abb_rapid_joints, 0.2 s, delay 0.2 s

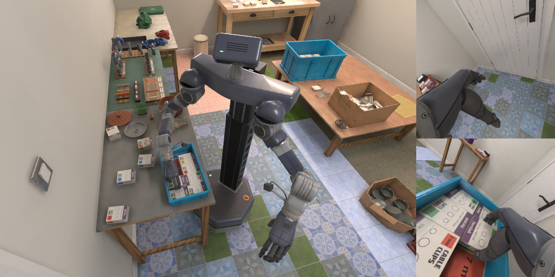R joints 83 41 -110 113 55 -50 -23, 393 -94 46, 10 15 -98, 58 80 18, 71, tips 16 1 124, 24 88 125, 6 88 125, -10 43 55, -22 42 51. L joints 76 58 -43 102 58 -94 13, 463 425 265, 10 -15 -98, -98 -21 -7, 96, tips 15 12 123, 21 -106 124, 4 -106 125, -13 -107 122, -28 -104 102. Torso joints 609. Base. Camera 790 390 1070, -55 -38 -74, -59 81 1
T_ROB_R: MoveAbsJ [83.4,40.6,-110.0,113.0,55.0,-50.5,-23.2], vmax, fine, tool0;
T_ROB_R: g_MoveTo 71.4;
T_ROB_R: Set_thumb [15.6,1.2,124.1];
T_ROB_R: Set_index [23.7,87.6,125.5];
T_ROB_R: Set_middle [6.4,87.5,124.9];
T_ROB_R: Set_ring [-9.9,42.9,55.5];
T_ROB_R: Set_little [-22.0,42.2,50.7];
T_ROB_L: MoveAbsJ [76.4,57.7,-43.2,102.3,57.7,-93.8,12.8], vmax, fine, tool0;
T_ROB_L: g_MoveTo 96.0;
T_ROB_L: Set_thumb [15.1,12.0,123.1];
T_ROB_L: Set_index [21.1,-105.7,124.2];
T_ROB_L: Set_middle [4.0,-106.2,125.3];
T_ROB_L: Set_ring [-12.5,-106.9,121.5];
T_ROB_L: Set_little [-28.1,-104.4,102.2];
Set_torso [608.6];
Set_base [0.0,0.0,0.0];

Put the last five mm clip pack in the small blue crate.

T_ROB_R: MoveAbsJ [80.2,42.0,-104.5,115.8,56.0,-55.0,-19.8], vmax, fine, tool0;
T_ROB_R: g_MoveTo 89.4;
T_ROB_R: Set_thumb [15.6,-5.9,124.1];
T_ROB_R: Set_index [23.7,97.4,125.5];
T_ROB_R: Set_middle [6.4,100.4,124.9];
T_ROB_R: Set_ring [-9.9,41.1,60.9];
T_ROB_R: Set_little [-21.5,39.7,54.7];
T_ROB_L: MoveAbsJ [76.4,57.7,-43.1,102.3,57.7,-93.8,12.8], vmax, fine, tool0;
